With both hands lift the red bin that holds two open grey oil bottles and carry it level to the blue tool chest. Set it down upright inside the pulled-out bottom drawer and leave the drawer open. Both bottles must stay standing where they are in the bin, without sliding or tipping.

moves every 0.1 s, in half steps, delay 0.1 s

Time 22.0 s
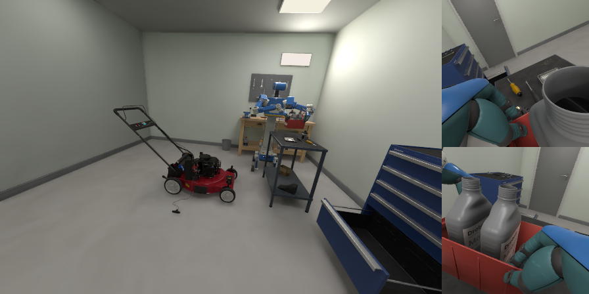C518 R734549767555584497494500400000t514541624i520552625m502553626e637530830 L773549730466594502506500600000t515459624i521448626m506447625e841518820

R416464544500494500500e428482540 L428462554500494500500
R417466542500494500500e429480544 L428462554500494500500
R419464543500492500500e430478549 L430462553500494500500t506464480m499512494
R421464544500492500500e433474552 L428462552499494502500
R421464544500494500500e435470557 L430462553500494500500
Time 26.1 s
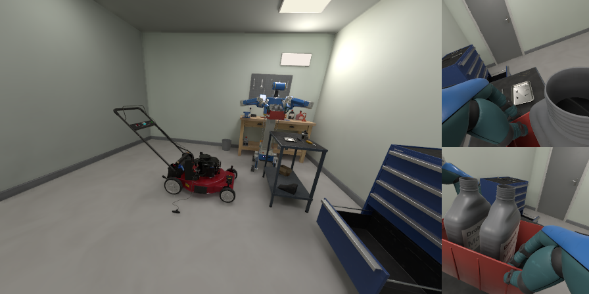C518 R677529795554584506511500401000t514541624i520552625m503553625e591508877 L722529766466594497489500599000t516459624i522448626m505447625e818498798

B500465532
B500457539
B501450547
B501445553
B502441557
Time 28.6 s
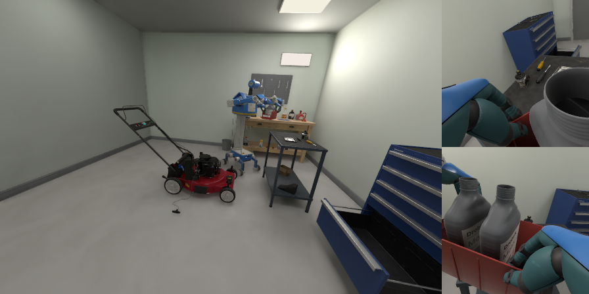C518 R652529776533584544579500439000t514541624i520552625m503553625e534508772 L704529788479594474421499561000t516459624i522448626m504447625e747498882

B480500503
B475500504
B470500505
B466500505
B462501506
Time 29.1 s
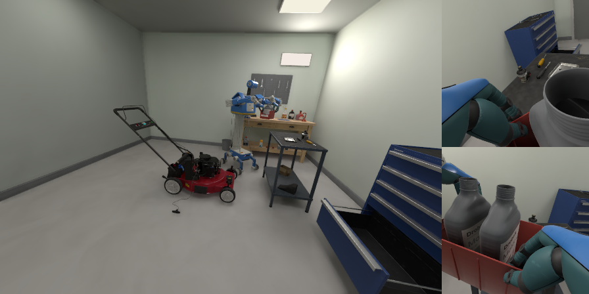C518 R646529786533584544580500440000t514541624i520552625m503553625e529508780 L698529799479594473420500560000t515459624i522448626m504447625e741498892

B457501507
B453500507
B450500508
B445500508
B442500509
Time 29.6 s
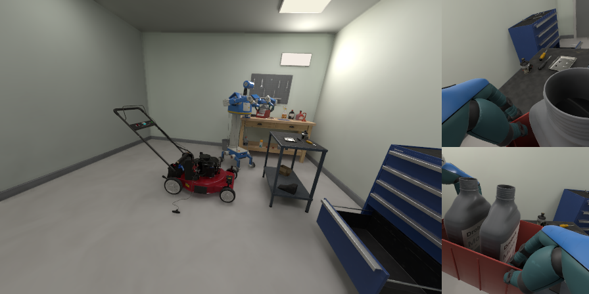C518 R637529807531584545582500442000t514541624i520552625m503553625e519508798 L688529822480594473419500558000t515459624i522448626m504447625e728498915

B439500510
B436500510
Lt505465480i496527485 B434500510
B432500510
B430500511
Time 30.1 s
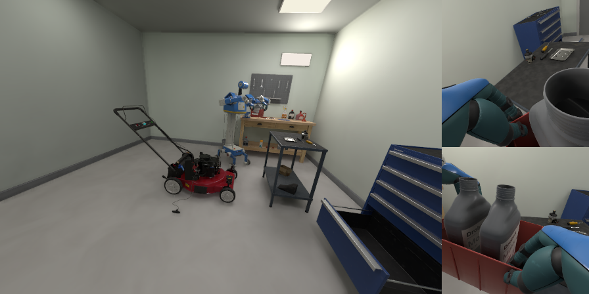C518 R621529837530584546584500445000t514541624i520552625m503553625e504508824 L672529853481594472417500555000t515459624i522448626m504447625e709498948

B429500511
B427500511
B426500512
B425500512
B426500512
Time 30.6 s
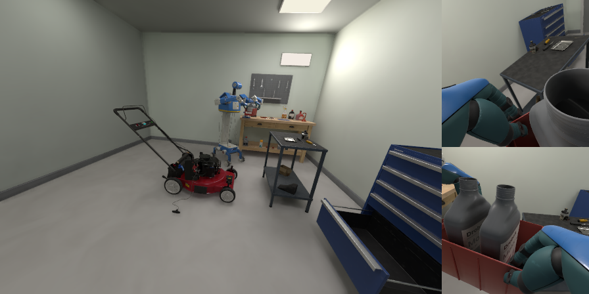C518 R602529870528584547586500449000t514541624i520552625m503553625e486508852 L653529889482594471414500551000t515459624i522448626m504447625e685498985

B425500512
B426500511
B426500511
B427500511
B429500511
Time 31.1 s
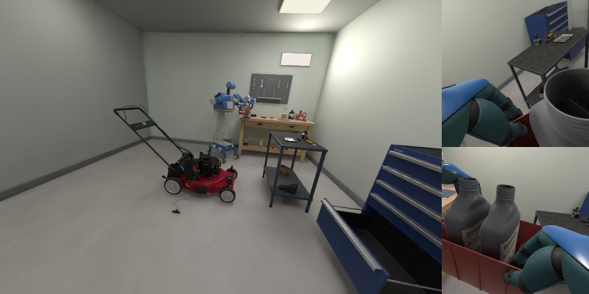C518 R581529904526584548588500453000t514541624i520552625m503553625e466508881 L631529925484594470412500548000t515459624i522448626m504447625e659498999

B430500511
B433500511
B435500510
B437500510
B441500509
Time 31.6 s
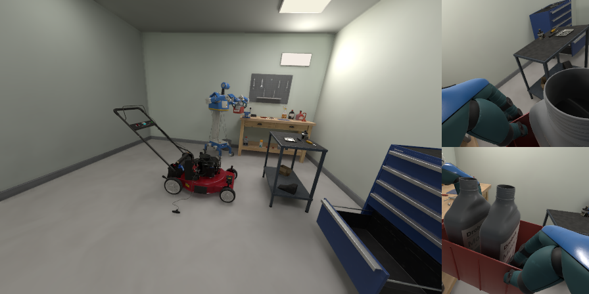C518 R560529935524584549590500456000t514541624i520552625m503553625e446508907 L609528958485594470410500544000t515459624i522448626m504447625e633498999

B443500509
B447500508
B451500508
B455500507
B459500506
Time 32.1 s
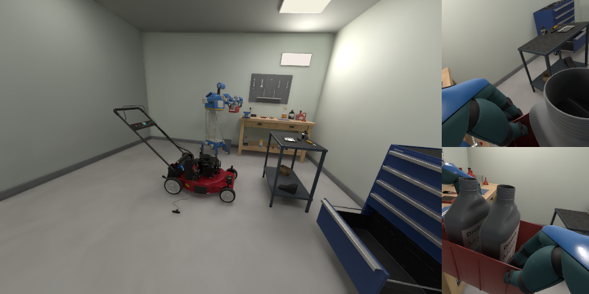C518 R541528961522584550591500460000t514541624i520552625m503553625e427508930 L589528985486594469409500541000t515459624i522448626m504447625e608498999

B464501505
B468501505
B473500505
B477500504
B482500503
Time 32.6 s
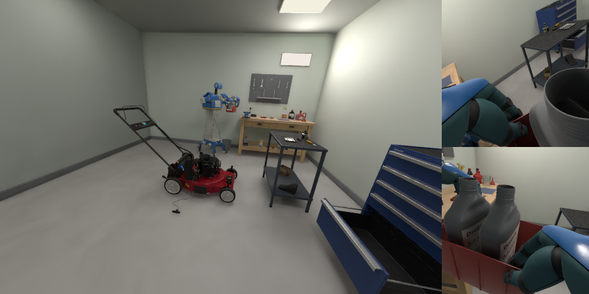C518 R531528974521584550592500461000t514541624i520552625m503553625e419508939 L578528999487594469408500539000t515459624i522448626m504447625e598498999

B487500502
B492500501
Lt504465481 B496500500
B496497500
B490493500
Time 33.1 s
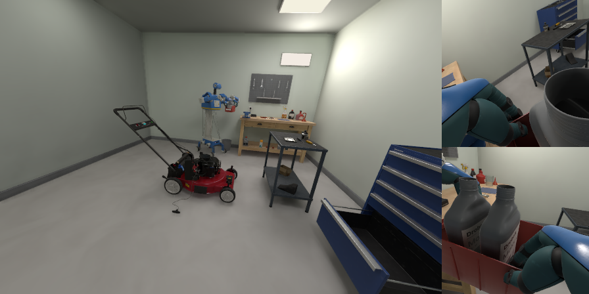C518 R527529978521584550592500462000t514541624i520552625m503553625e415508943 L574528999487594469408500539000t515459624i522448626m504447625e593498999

B482488499
B474484499
B468479499
B461475498
R490490499501500498500 B455471498
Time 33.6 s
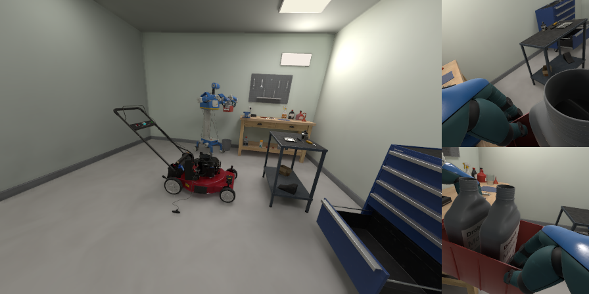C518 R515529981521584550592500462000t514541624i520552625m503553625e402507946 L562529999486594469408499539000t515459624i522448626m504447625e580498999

B451468498
R493490502 B447466498
B445465498
B443463498
B442462498
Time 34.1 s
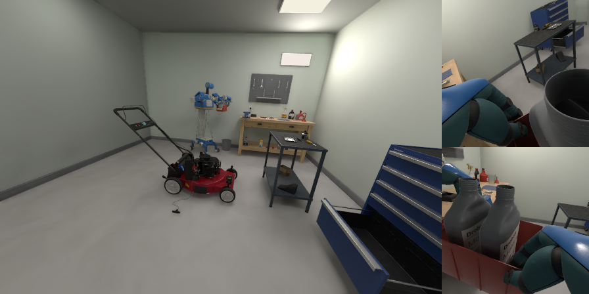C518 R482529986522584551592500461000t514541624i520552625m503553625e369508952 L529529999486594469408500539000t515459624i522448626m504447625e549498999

B441462498
B443464498
Lt504465480i496528484 B444465497
B448467498
B452469498
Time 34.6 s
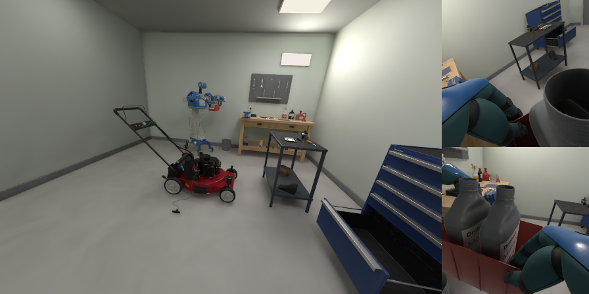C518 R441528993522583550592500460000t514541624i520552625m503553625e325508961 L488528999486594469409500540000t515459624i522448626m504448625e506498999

B457472498
L503492505 B463476498
B469480499
B476484499
B483489499
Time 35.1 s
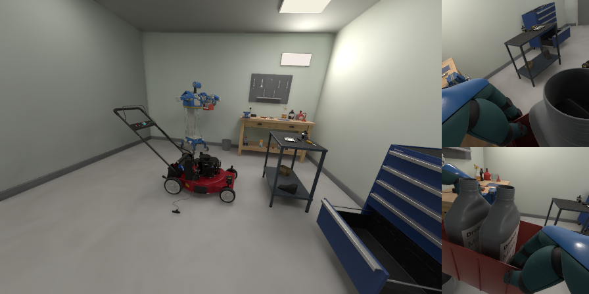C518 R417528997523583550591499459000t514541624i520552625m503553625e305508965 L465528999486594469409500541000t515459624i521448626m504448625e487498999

Rt507535479m502485491 B491494500
B497497499
B501495496
Rt507535480m500486492 B504490492
B505484487
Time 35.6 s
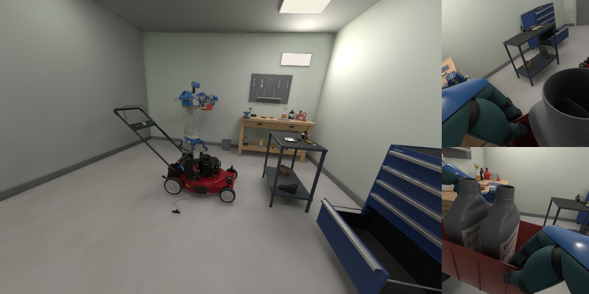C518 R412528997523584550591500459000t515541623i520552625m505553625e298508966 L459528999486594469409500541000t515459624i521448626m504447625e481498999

B506477482
Rm497488493 B508471477
B509466473
B510462468
Rt508535480m502485492 B511457464
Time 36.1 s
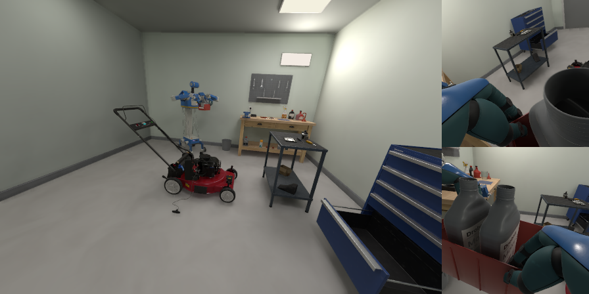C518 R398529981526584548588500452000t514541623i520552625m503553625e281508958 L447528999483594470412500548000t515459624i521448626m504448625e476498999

B513452461
B513448458
Rm504485491 B514443454
B515440451
B516437448
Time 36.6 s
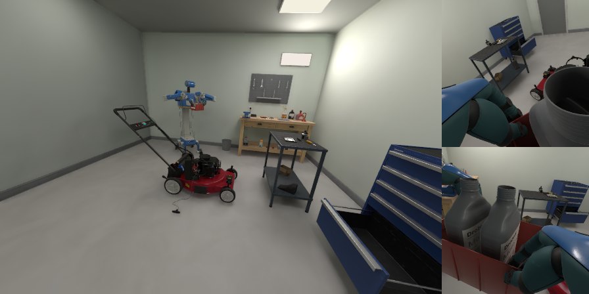C518 R365529952533584544580500440000t514541623i520552625m502552625e246508946 L417529964479594473421499561000t515459624i521448626m504448625e459498999

B516434446
B516432445
B517431444
B517430443
B517429442
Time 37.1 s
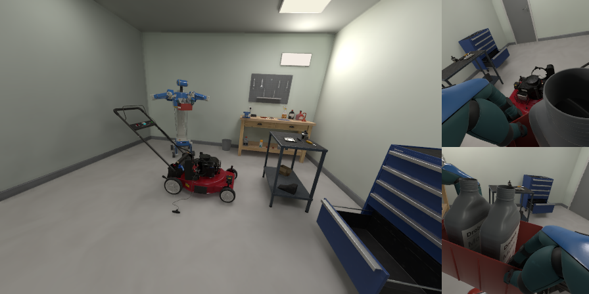C518 R314529919542583536566500425000t515541623i520552625m503552625e197508939 L367529921474594478435500576000t515459624i521448626m504448625e428498999

B517428442
B517428441
B517430443
B517430443
B516432445
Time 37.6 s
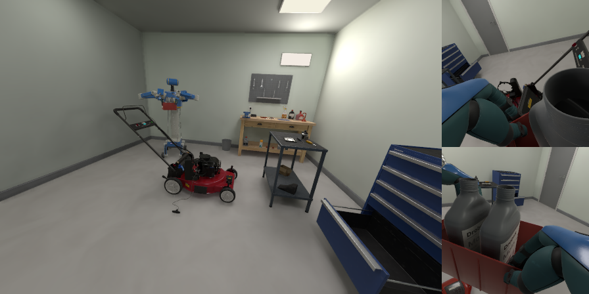C518 R253529898548584526548500412000t515541623i520552625m503552625e143508943 L306529888470594484453499588000t515459624i521448626m504448625e383498954

B515435447
B515437448
R501490509 B515440451
B514444454
B513448458
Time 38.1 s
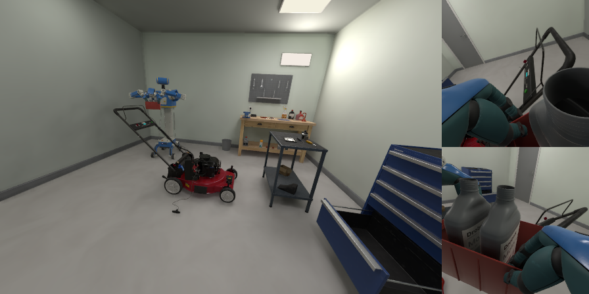C518 R195529891553583516529500404000t515541623i520552625m503552625e096508956 L244529871468594491471500596000t515459624i521448626m504448625e334498920

B512453461
B512456464
B510462469
B509467473
B508472477
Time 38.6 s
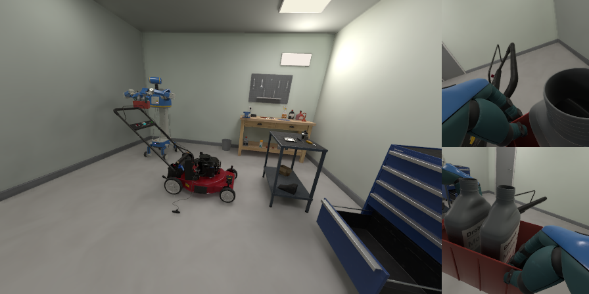C518 R152529893555583508515500401000t515541623i520552625m503552625e065508971 L199528866467594495485500599000t515459624i521448626m504448625e295498901

B506478481
B504484486
Lt503465481i497529483m501508496 B503489491
hold
hold
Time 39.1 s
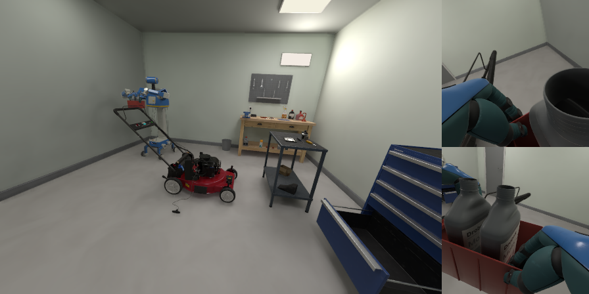C518 R134529896555583504509500400000t515541623i520552625m503552625e052508979 L178528866466594497492500600000t515459624i521448626m504448625e276498895

hold
hold
hold
hold
hold
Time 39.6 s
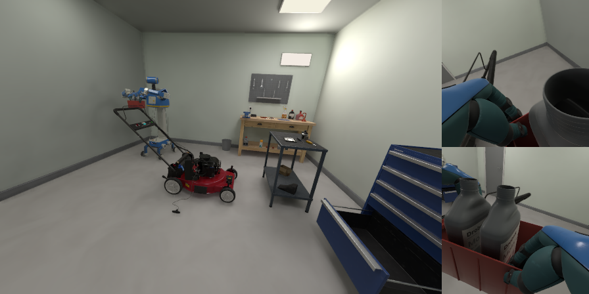C518 R135529895555584505509500400000t515541623i520552625m503552625e052508979 L179529865466594498492500600000t515459624i521448626m504448625e276498895

R500490506 B502500500
L504490506 B505499501
B510497502
B515496504
B520494505
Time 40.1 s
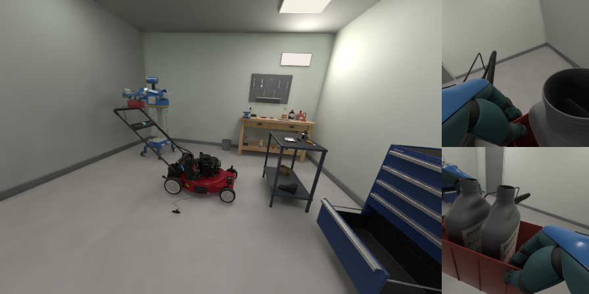C518 R134528893555584505509500400000t515541623i520552625m503552625e050508975 L178528863466594497491500600000t515459624i521448626m504448625e275498892

B524493505
B528492506
B533491507
B537490508
B541489509
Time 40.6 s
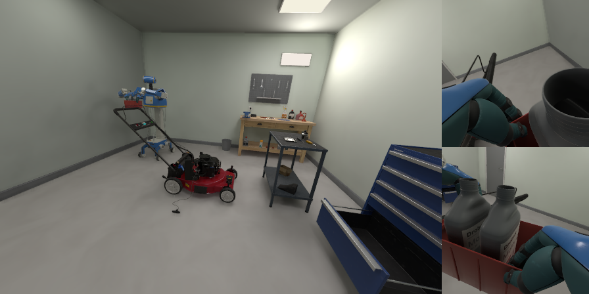C518 R129528880555584506511500401000t515541623i520552625m503552625e044508961 L174529851466594497489500599000t515459624i521448626m504448625e270498883

B545487510
B548486511
B552485511
B555485512
B558484513
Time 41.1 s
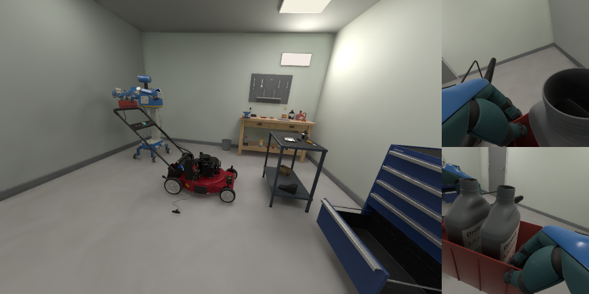C518 R120529856554584508515500401000t515541623i520552625m503552625e032508934 L166529828466594495486500599000t515459624i521448626m504448625e261498864

B561483513
B563482514
B566482514
B568482515
B569481515
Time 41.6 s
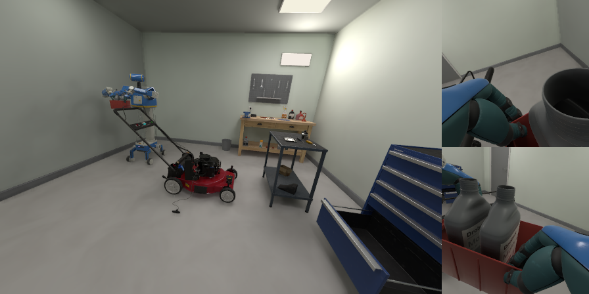C518 R110528822554584511520500402000t515541623i520552625m503552625e018508896 L158529798467594494480500598000t515459624i521448626m504448625e251498838

B570480515
B571481515
B572481516
B572480516
B572480516
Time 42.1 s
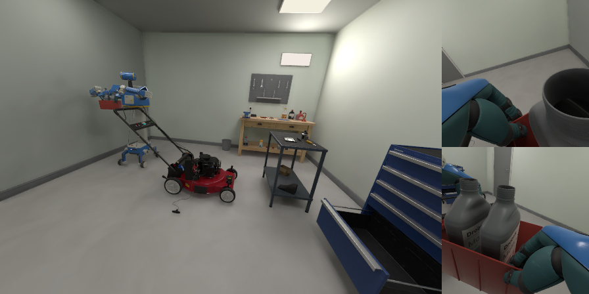C518 R101529784553583514526500403000t515541623i520552625m503552625e005508852 L149529761467594492475500597000t515459624i521448626m504448625e240498807

B573480516
B573480516
B572480516
B571481516
B568481515
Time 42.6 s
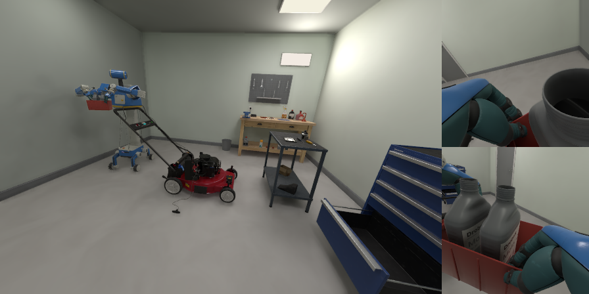C518 R093529739552583517532500405000t515541623i520552625m503552625e000508797 L143529720468594490468500595000t515459624i521448626m504448625e230498769

B568481515
B565482514
B563483514
B560483513
B558484513
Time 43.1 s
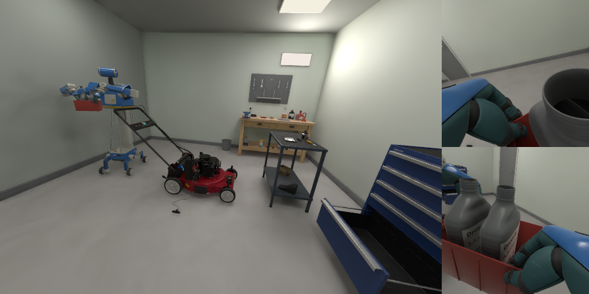C518 R089529706551583520537500407000t515541623i520552625m503552625e000508763 L140529690468594488464500593000t515459624i521448626m504448625e225498746

B554485512
B551486511
B548486510
B544488509
B540489509
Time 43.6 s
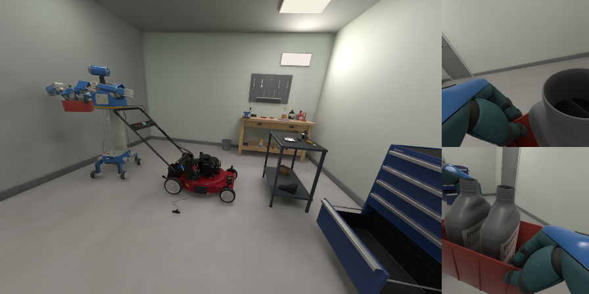C518 R087529675550583522541500409000t515541623i520552625m503552625e000508728 L139529661469594487460500592000t515459624i521448626m504448625e221498721

B537490508
B532490507
B528492506
B524493506
B519495505
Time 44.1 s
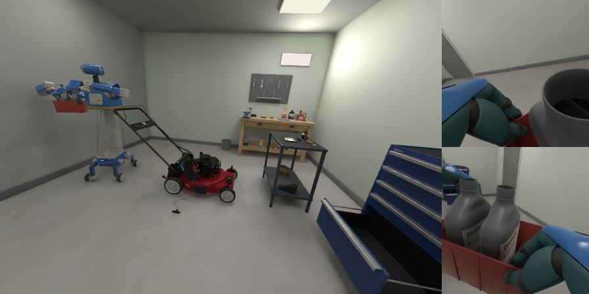C518 R086529655550583524543500410000t515541623i520552625m503552625e000508705 L138529643469594486457500590000t515459624i521448626m504448625e219498705

B514496503
B510497502
B505498501
B503499501
B505499502
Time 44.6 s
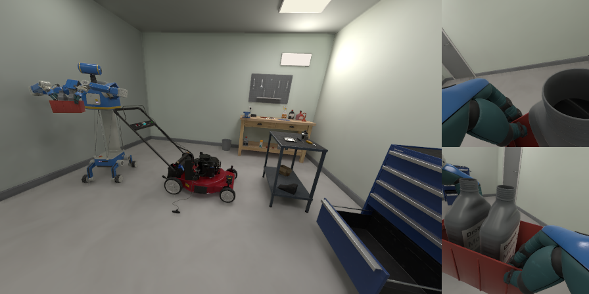C518 R086529648549583524544500410000t515541623i520552625m503552625e000508696 L138529636469594485456500590000t515459624i521448626m504448625e218498700

B510497505
B515496509
B521494512
B527493514
B532491517
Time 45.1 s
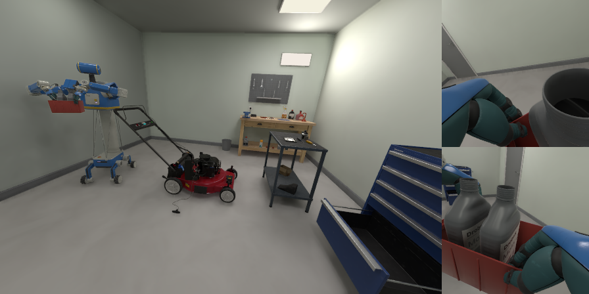C518 R089528640549584526547500412000t515541623i520552625m503552625e000508682 L141528630470594484453500588000t515459624i521448626m504448625e219498694

B536490520
B541489522
B546488525
B549487527
B553486529
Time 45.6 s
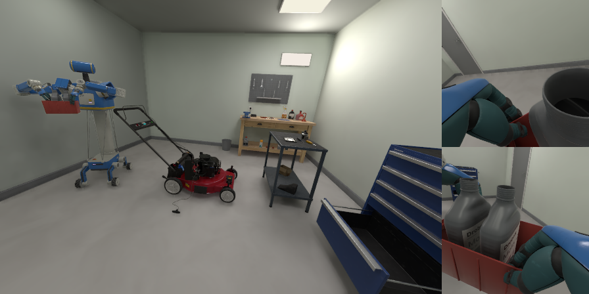C518 R096528618546584530554500416000t515541623i520552625m503552625e000508648 L149528612471594482446500584000t515459624i521448626m504448625e222498681

B557485531
B561484533
B563483534
B566483536
Lt504465480m501507497 B568482537
